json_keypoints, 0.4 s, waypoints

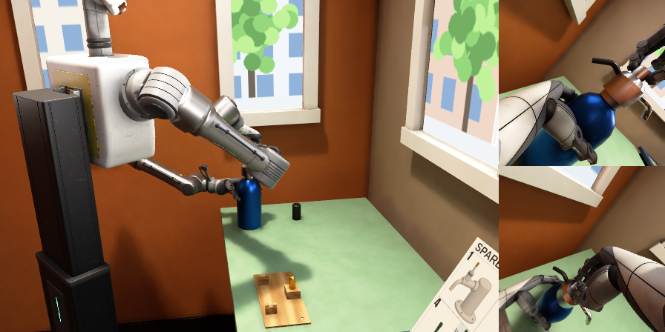R 587 -6 1041, 0 2 -100, 99 -16 -1, 17, tips 16 34 134, 26 67 135, 7 67 134, -12 46 60. L 588 -4 895, -8 -98 -17, -100 8 0, 90, tips 9 5 134, 25 -101 135, 6 -102 136, -11 -103 132. Base. Camera -555 -1196 1564, 66 68 -32, 71 -70 -3
{"right": {"points": [586.7, -9.2, 1160.7, 568.1, -3.4, 1040.8, 604.9, -9.5, 1040.6], "thumb": [15.8, 33.6, 133.8], "index": [25.9, 67.2, 134.7], "middle": [6.6, 67.0, 134.4], "ring": [-11.6, 46.2, 60.1]}, "left": {"points": [598.0, 114.3, 916.1, 533.7, 0.9, 895.6, 643.2, -8.0, 895.3], "thumb": [9.5, 4.8, 134.5], "index": [24.5, -100.8, 135.4], "middle": [6.0, -101.7, 135.7], "ring": [-11.3, -102.7, 131.5]}, "base": [0.0, 0.0, 0.000]}

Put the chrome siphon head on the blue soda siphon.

{"right": {"points": [586.1, -4.9, 1159.6, 577.1, 2.0, 1039.6, 594.7, -11.8, 1039.6], "thumb": [15.9, 51.1, 128.6], "index": [24.2, 58.7, 131.9], "middle": [6.3, 59.2, 131.4]}, "left": {"points": [597.0, 114.1, 913.1, 540.5, 0.0, 892.6, 634.9, -7.4, 892.3], "thumb": [13.5, -27.0, 137.5], "index": [23.1, -76.6, 135.2], "middle": [5.9, -89.6, 135.3], "ring": [-11.5, -98.6, 131.6]}, "base": [0.0, 0.2, 0.000]}
